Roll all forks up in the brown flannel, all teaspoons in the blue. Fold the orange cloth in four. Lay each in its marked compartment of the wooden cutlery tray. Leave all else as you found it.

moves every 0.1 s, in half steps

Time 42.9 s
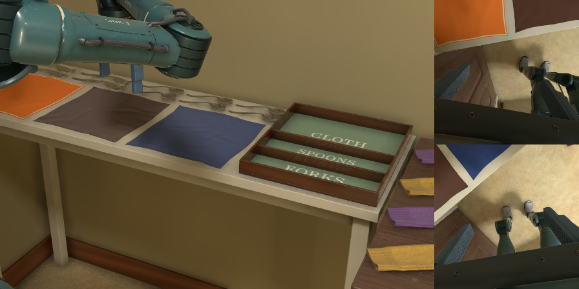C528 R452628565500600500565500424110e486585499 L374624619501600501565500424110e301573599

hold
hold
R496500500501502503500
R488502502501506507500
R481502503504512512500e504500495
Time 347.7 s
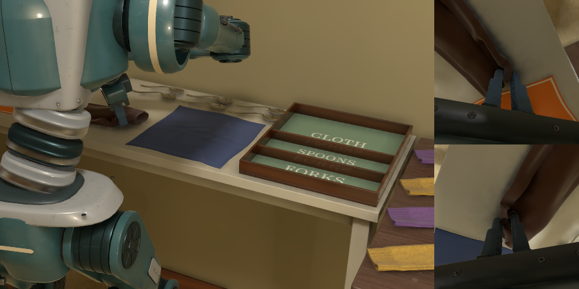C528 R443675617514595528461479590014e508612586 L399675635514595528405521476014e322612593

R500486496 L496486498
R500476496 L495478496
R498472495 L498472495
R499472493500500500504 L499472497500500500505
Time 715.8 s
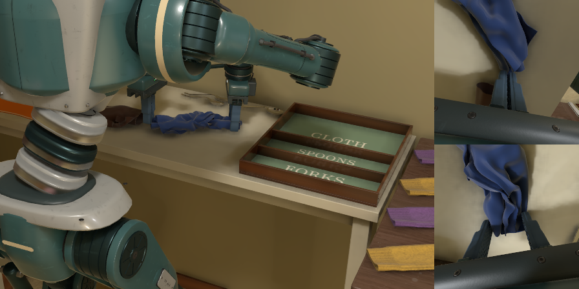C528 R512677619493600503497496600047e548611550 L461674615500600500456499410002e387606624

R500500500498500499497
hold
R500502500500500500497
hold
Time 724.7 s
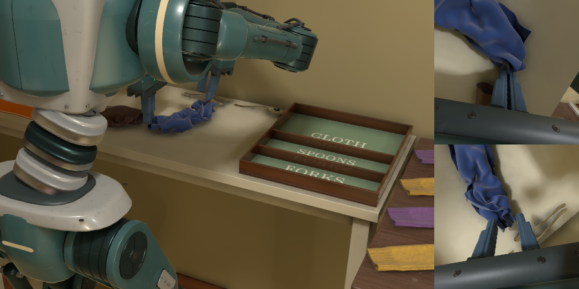C528 R494664636478597510444479580030e539607563 L461674615500600500456499410002e387606624

R508504481500508506500
R512508470500512506500
R513510464499516508500
R517512459500518511500
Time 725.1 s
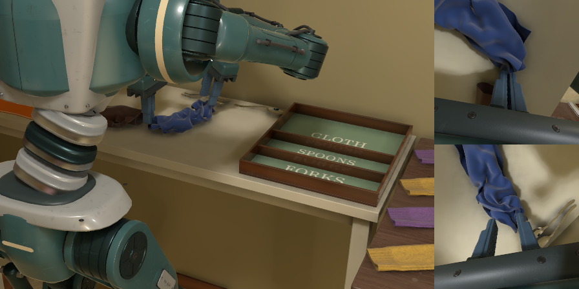C528 R496666630474596512452477585030e544610556 L460674615500600499456499410002e387606624

R516512461500518511500
R511510468499514508500
R507506477500508506500
R505502489498504504500
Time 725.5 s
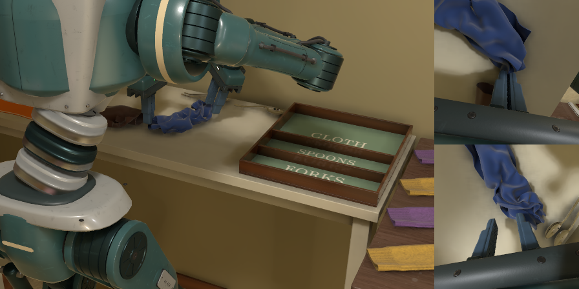C528 R499668623470594515463474589030e549612547 L460674615500600499456499410002e387606624

hold
hold
hold
hold
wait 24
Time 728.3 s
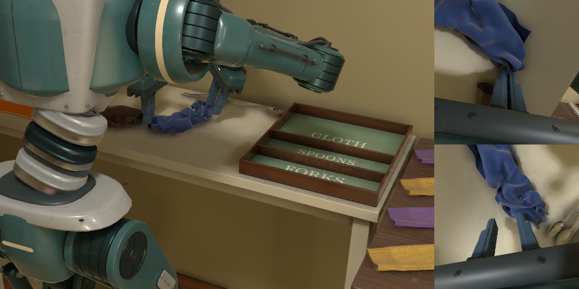C528 R499668623469594515464474590030e550612547 L461674615500600500456499410002e387606624

hold
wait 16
R500500504501496498497
R500500511502490494500
R499500519504484491500
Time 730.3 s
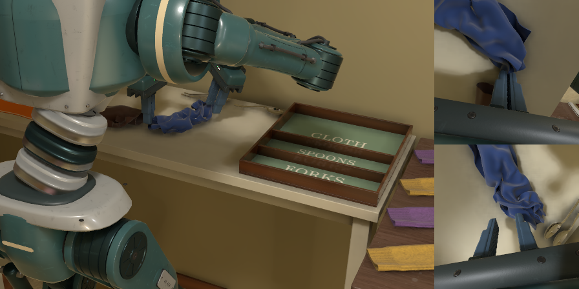C528 R499668624470594514460474588027e549612549 L461674615500600500456499410002e387606624

R498500525505478487500
R499498530507474483500
R498498532505474483496e479482537
R498498532505474483500e479478537
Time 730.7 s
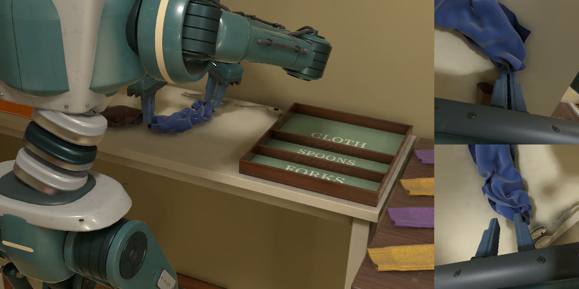C528 R498667631480597513440477576023e545609556 L461674615500600500456500410002e387606624

R497498529505474483500e476486531
R496500524503480486500e479492524
R499500519502486490500
R499508513500492494500
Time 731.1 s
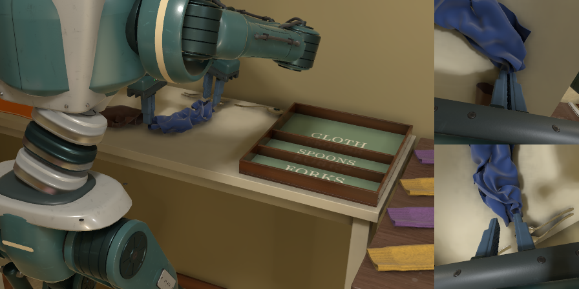C528 R498667636487598513428482566023e540607562 L461674615500600499456499410002e387606624

R497516507500496496500
R498524506500498496500
R496528505499496497497
R497526501499498497509
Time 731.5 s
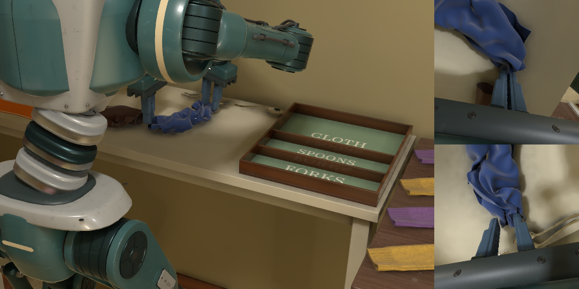C528 R497673637490599512425484565020e537608564 L460674615500600500456499410002e387606624

R499518502
hold
R500502500
R500500500500498500500
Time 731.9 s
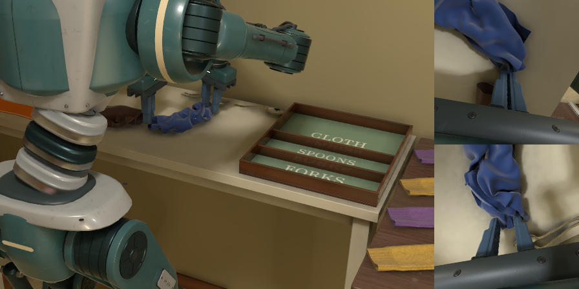C528 R497674637490599512426485565022e536609564 L461674615500600500456499410002e387606624

hold
R500500500500500500500
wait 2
R500500500500500500497
hold
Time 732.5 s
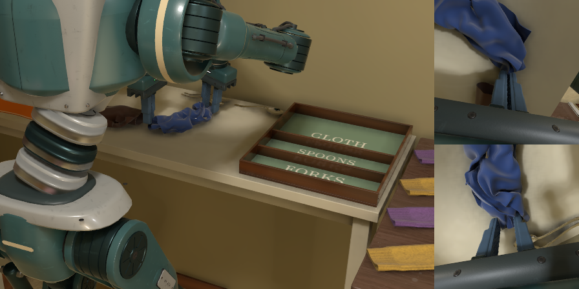C528 R497675637490599512425485565022e536609564 L461674615500600500456499410002e387606624

R500500500500500500497
hold
R500500500500500500497
hold
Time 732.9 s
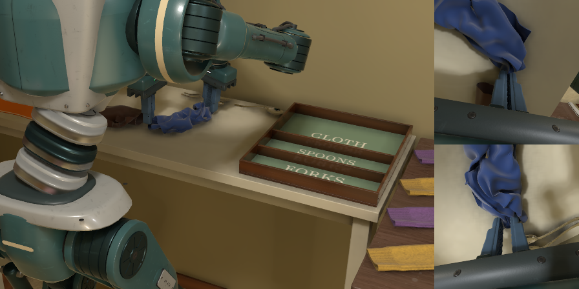C528 R497674637490599512425485565013e536609564 L460674615500600500456499410002e387606624

R500500500500500500497
hold
R500500500500500500497
hold
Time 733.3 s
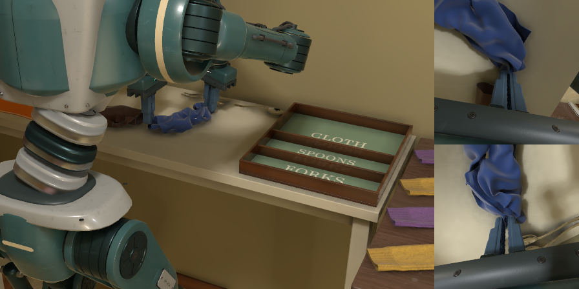C528 R497674637490599512425485565006e536609564 L461674615500600500456499410002e387606624

R500500500500500500497
hold
hold
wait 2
R500500500500500500507
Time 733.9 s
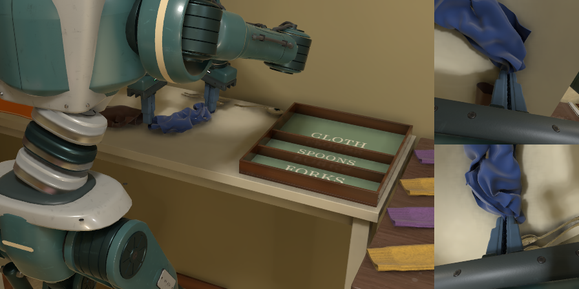C528 R497674637490599512425485565004e536609564 L461674615500600499456499410002e387606624

hold
hold
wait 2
R504500500499504502500
R509498499497508501500
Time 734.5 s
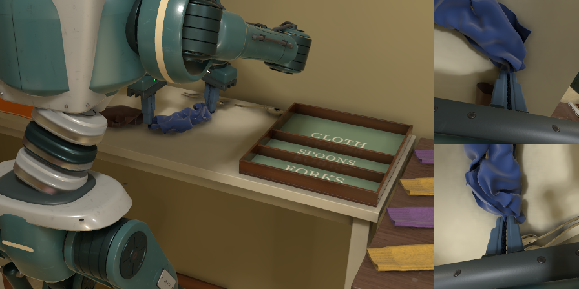C528 R497674637490599512425485565004e536609564 L461674615500600500456499410002e387606624

R516496498497512503500
R520496498497514503500
R525496493494518504500
R523496490494520504500
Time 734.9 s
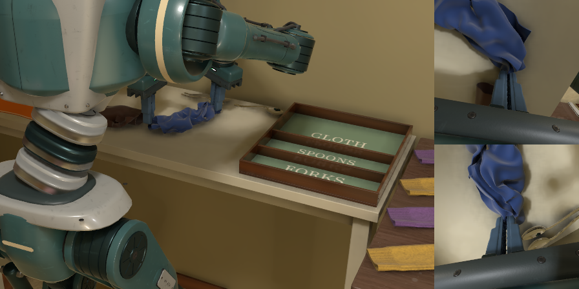C528 R502673636489599510434485574004e538609562 L461674615500600499456499410002e387606624

R524498488495522502500
R523502486495524502500
R525502482494526504500
R524502478492526503500
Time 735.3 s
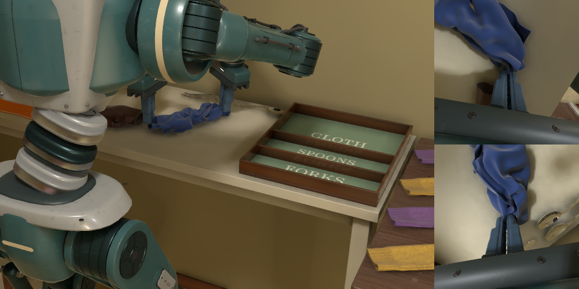C528 R507673633488599508449487585004e541609559 L461674615500600499456500410002e387606624

R524502478492526503500
R522502479495526502500
R520502478497524503500
R518502477497522501500
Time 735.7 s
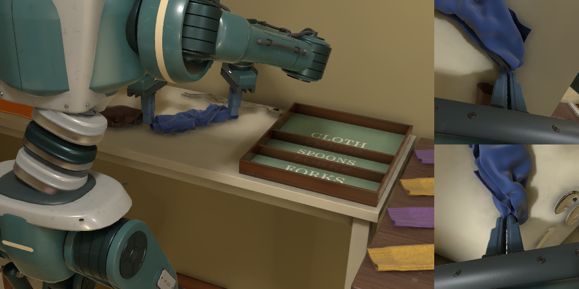C528 R512674628487599506467490594004e545610555 L461674615500600500456500410002e387606624

R516502476497522501500
R514502476497522501500
R512502481497516501500
R508502486497510501500
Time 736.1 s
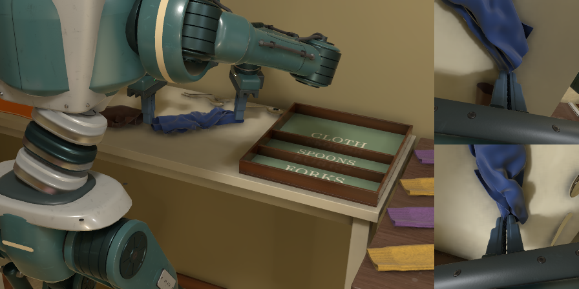C528 R515674623487599506481491598004e548610550 L461674615500600500456500410002e387606624

hold
R503502499500502500500
hold
hold
hold
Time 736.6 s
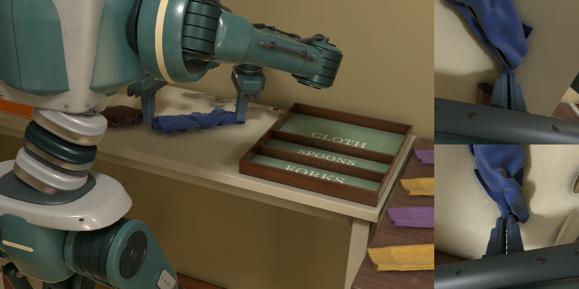C528 R515675622487599506484492598004e549611549 L461674615500600500456500410002e387606624

R503500499
R504500500
R506502500
R508502501
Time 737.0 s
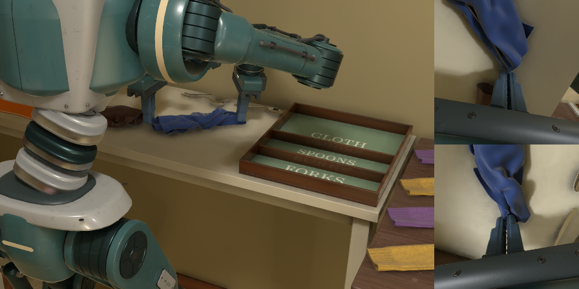C528 R516675622486599506483492598004e549611549 L461674615500600500456500410002e387606624

R509502499
hold
R506502500
hold
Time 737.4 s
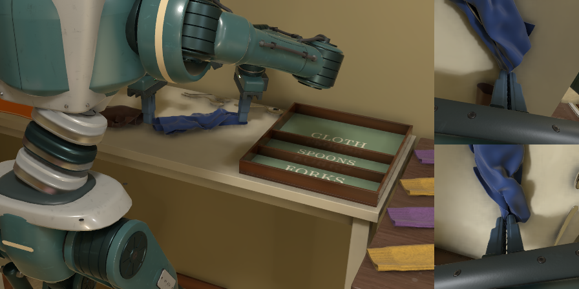C528 R517675622486599506483492598004e549611548 L461674616500600500456500410002e387606624

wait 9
R502500501
R500500500
R497500501e500492504
R496502500
R496502500
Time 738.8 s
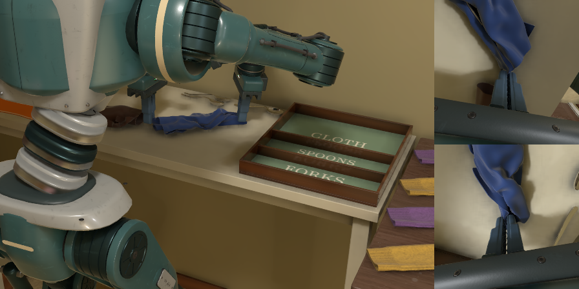C528 R516675622487599506484492598004e549610549 L461674615500600500456500410002e387606624

hold
hold
hold
hold
R500500500500500500510
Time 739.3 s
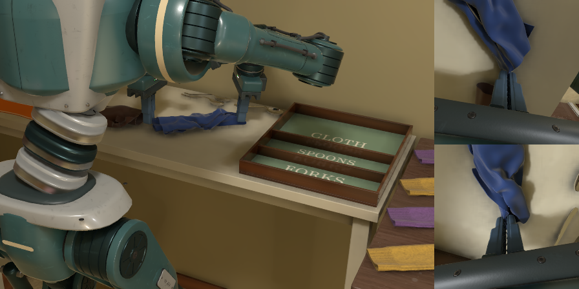C528 R516675622487599506484492598004e549610549 L461674615500600500456500410002e387606624

R500500500500500500506
R500498500
hold
hold
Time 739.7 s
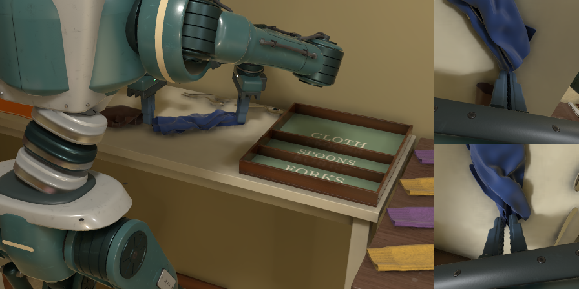C528 R516675622487599506484492598010e549610549 L460674615500600499456499410002e387606624

hold
hold
hold
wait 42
R500500500500500500510
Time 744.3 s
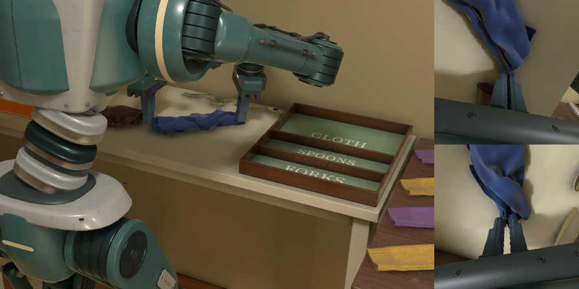C528 R516675622487599506484492598010e549610549 L461674615500600500456500410002e387606624

R500498500
R500492500500500500511
R498484499502502501500
R494476498506506502500
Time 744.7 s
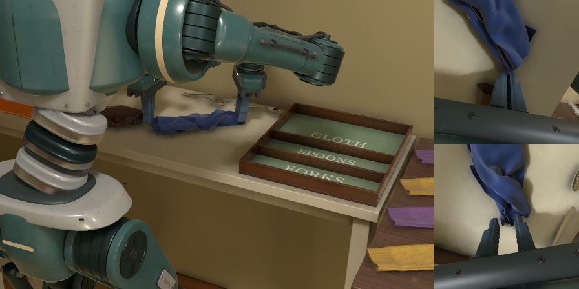C528 R516673622486599507484491598024e550609549 L461674615500600499456499410002e387606624

R493468497509508504500
R495466496509508504500
R495472496509506504500
R496482498506504502503
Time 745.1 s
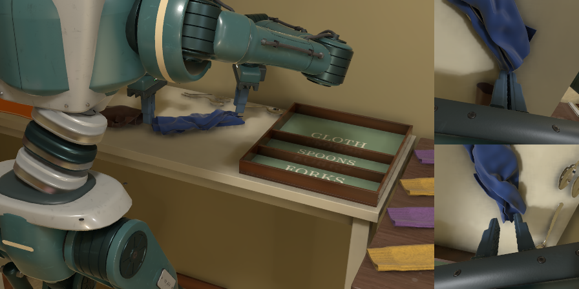C528 R515667621485598513489485598024e553607544 L461674615500600499456499410002e387606624

hold
hold
hold
hold
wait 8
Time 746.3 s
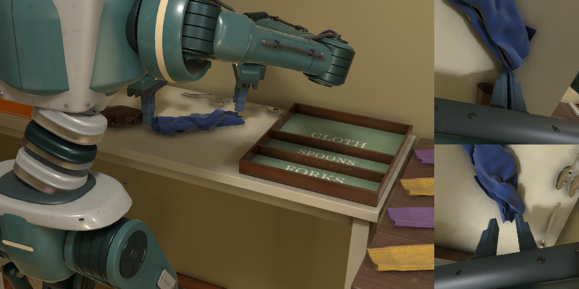C528 R514665621484598515491483598027e553607544 L461674615500600500456500410002e387606624

R496500498502504501500
R492500499506508502500
R487500499509514504500
R484500498512518503500
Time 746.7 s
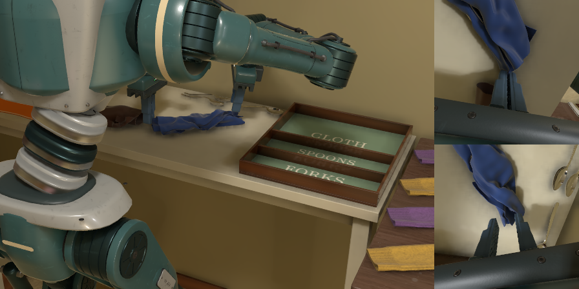C528 R512665621484596521499479598027e554608542 L461674615500600499456499410002e387606624

R479500498514522503500
R477500497516526504497
R476502496516528504500
R475502498516526504500
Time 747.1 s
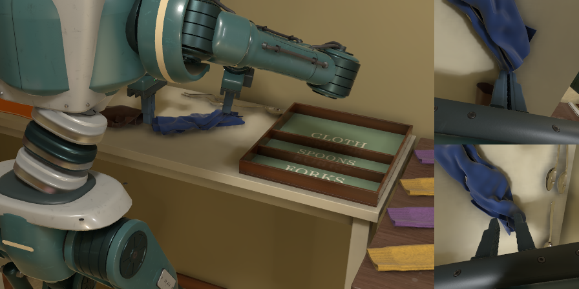C528 R507666620487593535519468593024e555611538 L461674615500600499456499410002e387606624

R477500499514524503500
R481500499512520503500
R487500499510514502500
R492502499506510502500
